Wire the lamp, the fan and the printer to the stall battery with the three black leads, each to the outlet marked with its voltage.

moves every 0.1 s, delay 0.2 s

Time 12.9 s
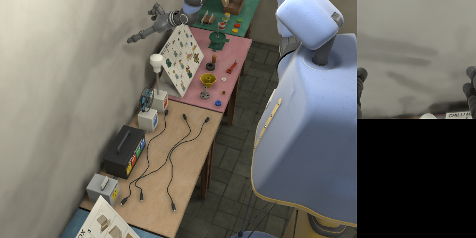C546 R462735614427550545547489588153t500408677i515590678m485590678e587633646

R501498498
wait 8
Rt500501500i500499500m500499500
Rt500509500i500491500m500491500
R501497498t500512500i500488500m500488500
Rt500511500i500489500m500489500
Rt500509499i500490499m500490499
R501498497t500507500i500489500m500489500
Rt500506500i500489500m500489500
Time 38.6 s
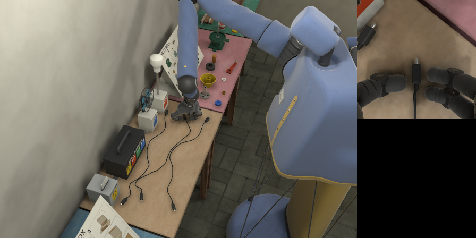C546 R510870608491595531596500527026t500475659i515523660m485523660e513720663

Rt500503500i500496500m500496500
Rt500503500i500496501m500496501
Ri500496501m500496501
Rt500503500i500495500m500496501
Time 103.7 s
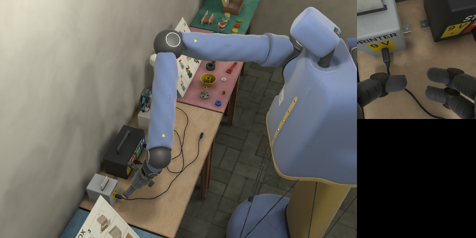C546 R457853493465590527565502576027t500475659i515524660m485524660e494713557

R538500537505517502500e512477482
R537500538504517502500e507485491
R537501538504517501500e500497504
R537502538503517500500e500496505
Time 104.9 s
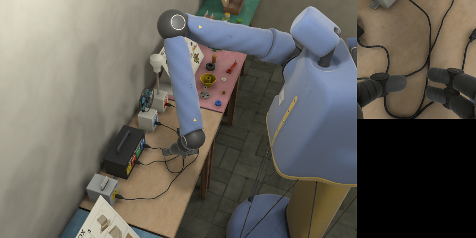C546 R503855541490586550599502516027t500475659i515524660m485524660e496700568

R536503539496517499500e498506556
R535504538496517499500e500506558
R530507535494516500500
R523511530493515500500
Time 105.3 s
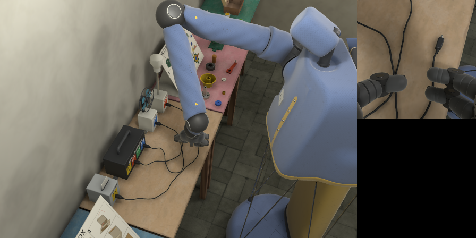C546 R518857558503589546600502491027t500475659i515524660m485524660e495703589

R514512522493513501500e505523562
R507512513494510501500e505523553
R503510507495507501500e505516537
R502506504497504501500
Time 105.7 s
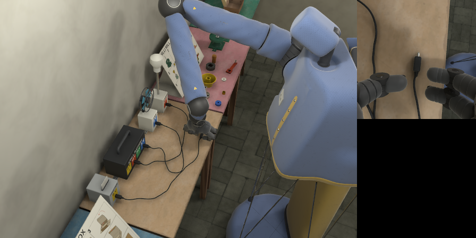C546 R529862572511593535595501467027t500475659i515524660m485524660e496711620

hold
hold
R501499499500500500500
hold
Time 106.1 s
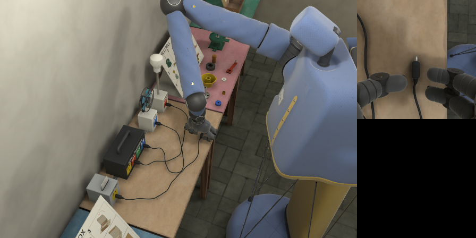C546 R529865573512594530593500463027t500475659i515524660m485524660e497713625

hold
hold
R501500500500501500500
R501503502
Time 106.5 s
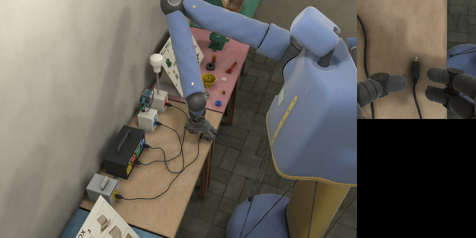C546 R529865574512594530593500462027t500475659i515524660m485524660e497713625

R501507503
R501509502
R501509501
R501507500
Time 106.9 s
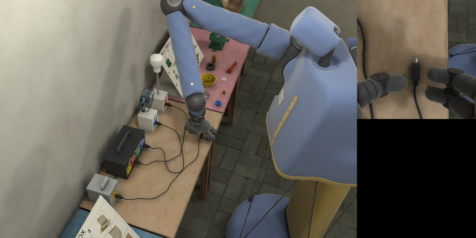C546 R530867575513594530592500462027t500475659i515524660m485524660e497715626

R501504499
hold
R501500499
R501500499500501500500t500505500i500495500m500495500
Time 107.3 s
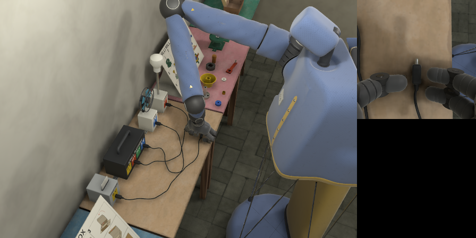C546 R530870575513594530592500462026t500475659i515524660m485524660e496718626

Rm500496501
Rt500505500i500495500m500496501
Rt500503500i500495500m500496501
Rt500503500i500495500m500496500
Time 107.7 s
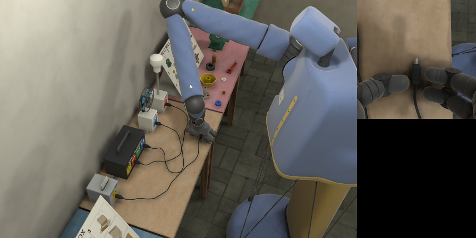C546 R530870575513595530592499461019t500479659i515520660m485520659e496718627

Ri500495500m500496500
Rt500503500i500495500m500496500
Rt500504500i500495500m500496501
Ri500499500m500496501
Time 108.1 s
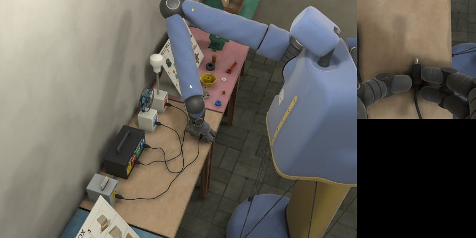C546 R530870575513595530592499461011t500482659i515515660m485516659e496718627

Rt500498500m500496501
Rt500500499i500499499m500501500
Rt500503498i500496498m500499499
hold
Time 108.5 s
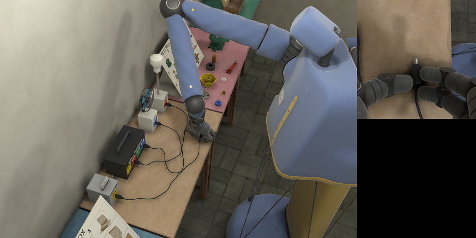C546 R530870575513595530592500461008t500482659i515514660m485512660e496718627

hold
hold
Rt500504498m500498499
Ri500496498
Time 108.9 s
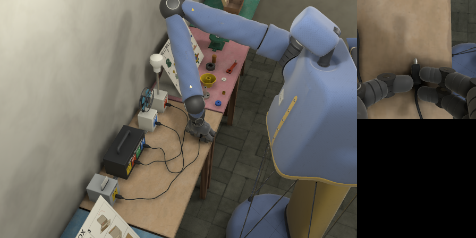C546 R530870575513595530592500461007t500484658i515513660m485513659e496718627

Rt500505498i500495498m500497499
hold
Rt500506497i500494497
Ri500493497m500496498
R501499499t500507497
R501495499m500495498
R500488497500499501500t500508496i500492497
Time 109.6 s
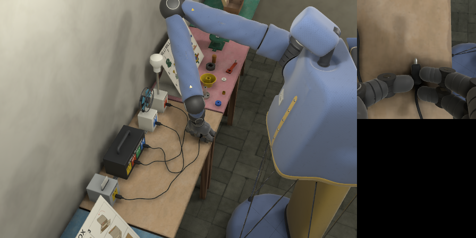C546 R530870575513595530592500461006t500484658i515513660m485512659e496718626

R499478494502495500500i500491496m500494498
R496471489504490499500t500509495i500490495m500494497e500474475
R487469480506486499500e498471458
R479471472507484499500t500510494i500489494m500493496e497474449
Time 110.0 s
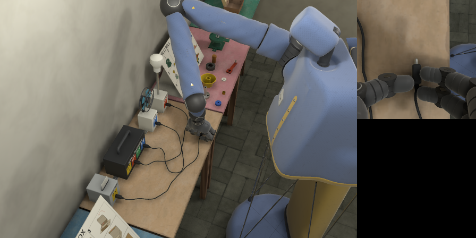C546 R529864574512594532594500466006t500485659i515514661m485512660e497710621

R474473468507483499500e498477445
R472475467507482500500e500477445
R472476468507482500500t500511494i500488494m500492496e503480446
R471476468507482500500t500512493e505482449
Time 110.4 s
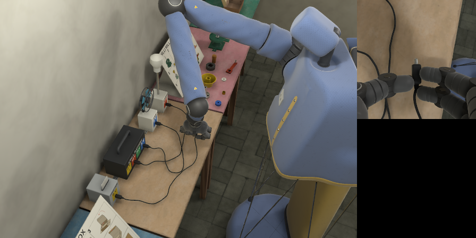C546 R519852562504590542599501489006t500485659i515514661m485511660e496699598

R471480467506483500500i500487493m500491495e507482451
R471484467505483500500t500513492e514473443
R470490467504482499500m500490495e516476445
R468494466504482499500t500514491i500486492m500490494
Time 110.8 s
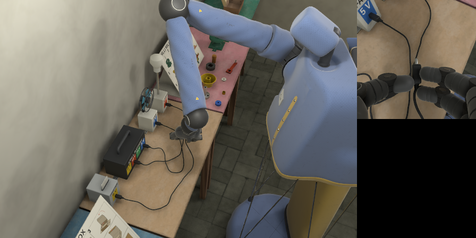C546 R506843549492586550599500515005t500485659i515514662m485511660e500689575

R468500466503482497500
R467506467502482495500
R467512467502482494500
R468517468502483493500e495522478
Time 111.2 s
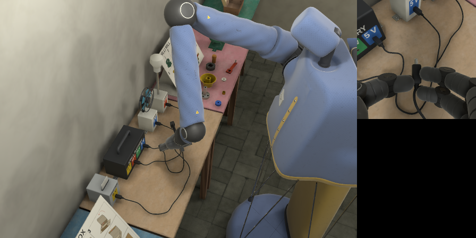C546 R493842536483584552592495538005t500485659i515514661m485511660e503687562

R469520468502484493500e493527481
R470521469502484493500e494527478
R470521473502484493500e497523476
R470521476502483493500e495526483
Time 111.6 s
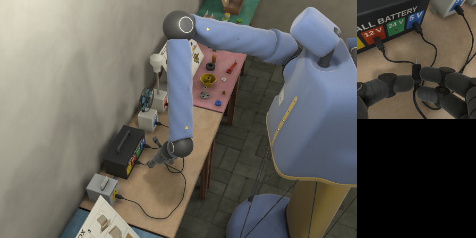C546 R477850521480584550577482561005t500485659i515514661m485511660e502697548

R471519483501483494500e491528497
R472516492500483495500e486529514
R476511501499485496500e488519520
R482508507498488497500e492509519
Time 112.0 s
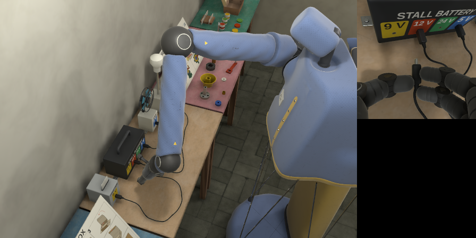C546 R464858512477585547558473577005t500485659i515514661m485511660e499708545

R489504506498492498500
R494501504499495499500
R498500501t500511494i500488494m500492496
hold
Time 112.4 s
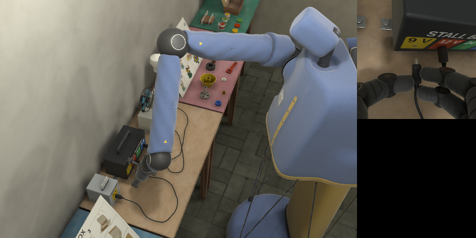C546 R457862513474587543544471585005t500485659i515514661m485511660e497709550

hold
hold
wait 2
R499499500499500499500
R498499501499499497500
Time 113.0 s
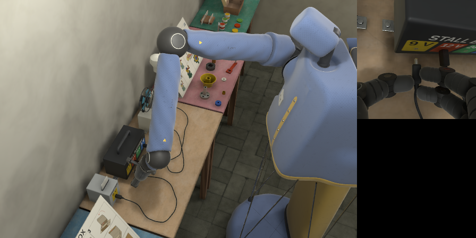C546 R456862514474587542543472586005t500485659i515514662m485511660e497709551

R497498502499499497500
R497498502499500497500
R497498502499500497500e496506510
R497499501499499497500e494510513
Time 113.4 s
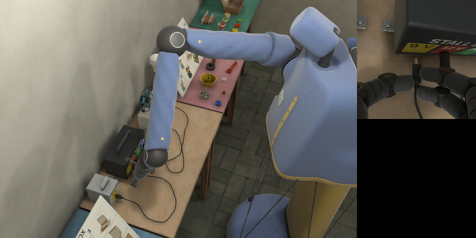C546 R455862514476588540541471587005t500485659i515514662m485511660e496709554

R496499501499499498500e494511513
R496499501e495511509
R497499501e496510506
R497499501
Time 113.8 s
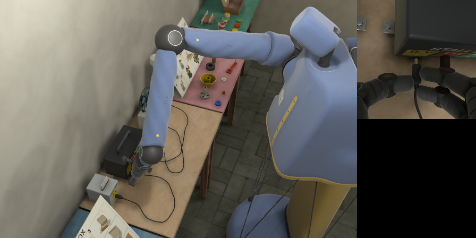C546 R453862515480590539539471587005t500485659i515514662m485511660e494712559

R497498501
R497498501
R495499501t500513493i500487493m500491495
R494499501t500514491i500486492m500490494
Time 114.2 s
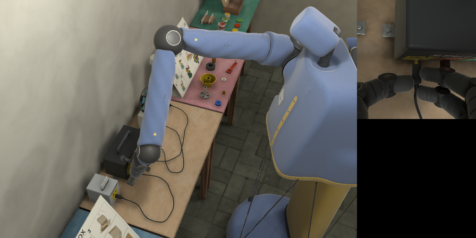C546 R452862516480590539539471587005t500485659i515514662m485511660e493713560

R494499502t500515490i500485491m500489493
R494499503
R493500503t500515491
R492500503
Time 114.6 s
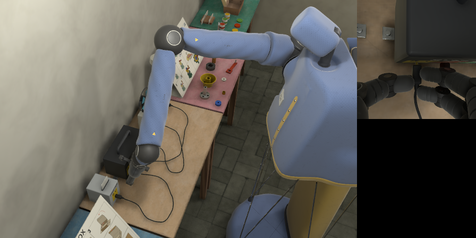C546 R450862516480590539539471587005t500485659i515514662m485511660e493714560

hold
hold
R498498501
R500498500t500511493i500488493m500491495
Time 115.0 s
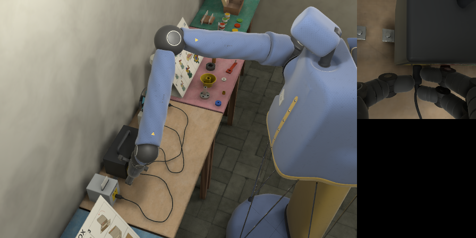C546 R450862516480590539539471587005t500486659i515514661m485512660e493714560

R501498499t500501497i500498496m500501497
Rt500491501i500507498m500510499
Rt500489500i500509499m500512500
Rt500489501i500510500m500512501
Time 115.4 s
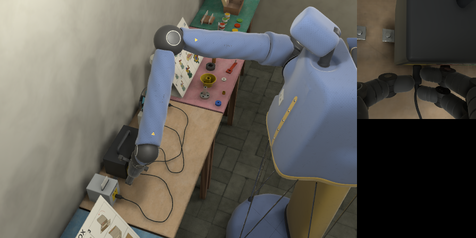C546 R450862516479590539539471587005t500485659i515514661m485512660e493714560

Rt500495500i500506501m500506501
Rt500499500i500502500m500502500
R504494499
R508487497499500501500m500499500
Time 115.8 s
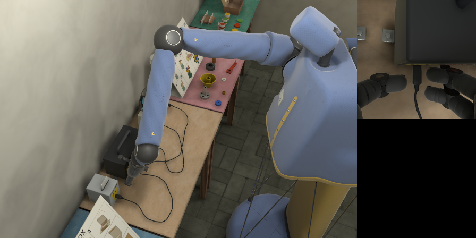C546 R450862516479590539539471587027t500474659i515524660m485524660e493713561

R517479495496499504500
R526475495494497508500
R531473497494492510500
R532474498494488511500t500496500i500504500m500505500
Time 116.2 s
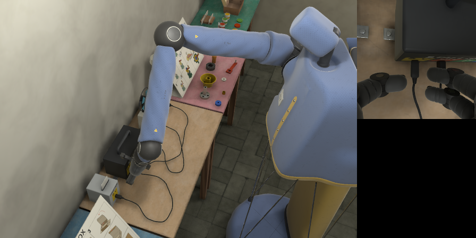C546 R453857515477590536539474588027t500475659i515524660m485524660e494709563

R531476500494487510500t500488502i500512503m500513503e509471519
R529478501494487509500t500486506i500515506m500515507
R528479501495486508500
R526481501495487507500
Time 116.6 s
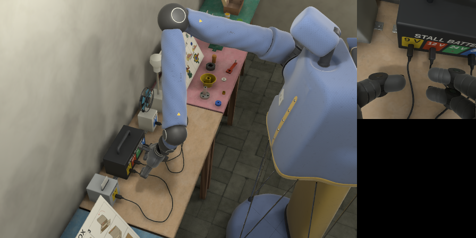C546 R467845514456587521526490596040t500468660i515530662m485530661e499693573

R522483502495489506500t500498501
R518486501496491505500
R512490500497493503500
R508494499498496502500
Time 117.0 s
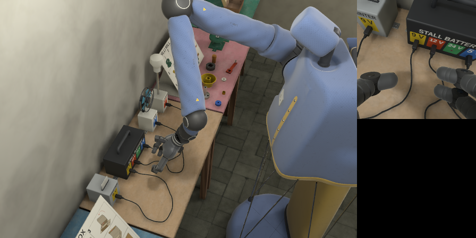C546 R476838515446584507510499599056t500460665i515539666m485538667e501687579

R504497499
hold
R501499499
hold
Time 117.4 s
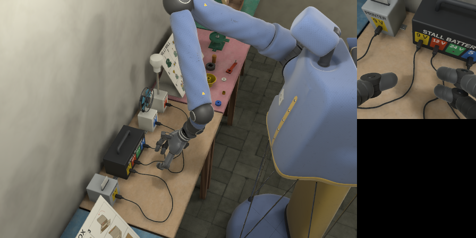C546 R479835515442582500504502600056t500460665i515539666m485538667e502685582

hold
hold
hold
hold
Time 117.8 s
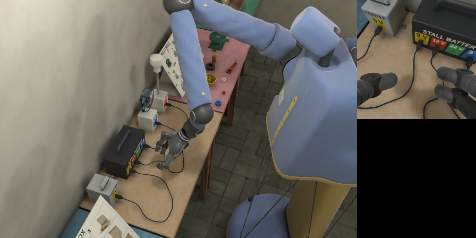C546 R479835515442582500504502600056t500460665i515539666m485538667e502685582

hold
hold
hold
hold
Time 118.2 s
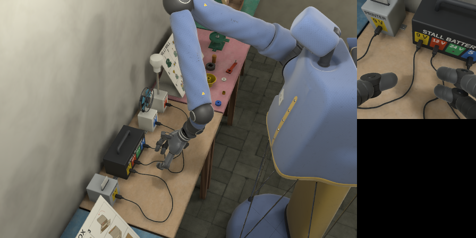C546 R479835515443582500504502600056t500460665i515539666m485538667e502685582

done
